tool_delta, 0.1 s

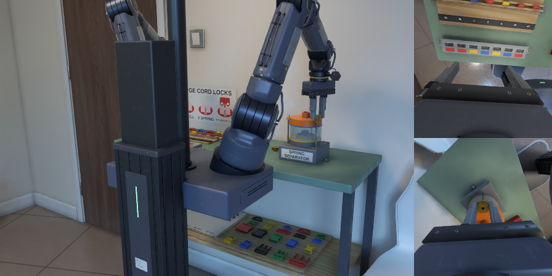R 384 268 1374, 0 100 0, -90 0 -44, 27. L -210 245 1686, 0 100 0, 81 0 -58, 110. Base. Camera 442, 0 24 97, 100 2 0

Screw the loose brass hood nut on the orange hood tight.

R499501501500500555515 L500500500500500500500 B500500500
